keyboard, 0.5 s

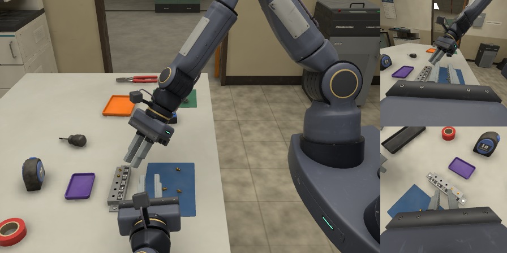R -143 515 674, -49 75 -44, -69 -2 73, 19. L -84 470 541, -10 0 99, 99 -1 10, 19. Camera 585, 0 53 85, 100 0 0

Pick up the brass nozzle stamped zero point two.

R> d53 f6 s15 e12 j3
